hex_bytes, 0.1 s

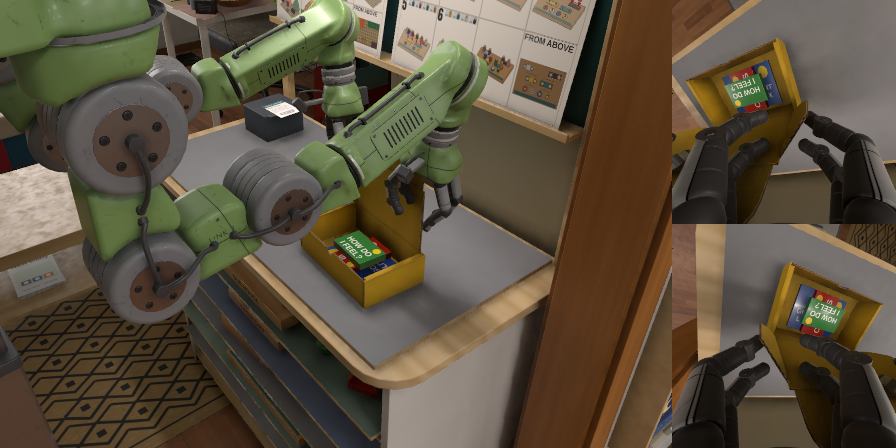R 125 547 841, -12 98 17, -78 -20 59, 38, tips 18 -28 147, 18 26 146, -18 26 146, -18 -26 146. L 13 546 1016, 10 98 -18, -21 20 96, 37, tips 18 28 147, 18 -25 146, -18 -25 146, -18 26 146. Base. Camera 718, -1 56 83, 100 2 0

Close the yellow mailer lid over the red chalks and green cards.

80D84E8187F8801909B9D8008008008008008008008008008008008008107B18177F78026F5BA8800800800800800800800800800800800800800800800
